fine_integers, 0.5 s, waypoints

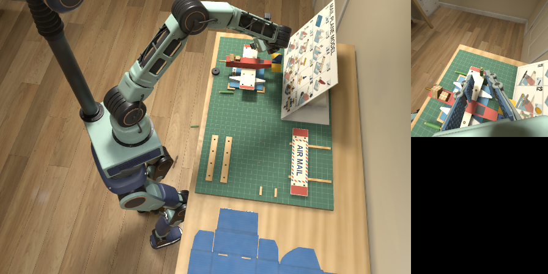R 636 156 1012, 14 63 -76, 99 -4 16, 32. Base. Camera -35 -756 2176, 21 45 -87, 90 -44 -1
63567,15625,101178,-18565,-18916,-8297,3204,0,0,0

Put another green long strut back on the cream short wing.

59771,19279,101193,-19150,-27017,-6210,3205,-22,-15,-1
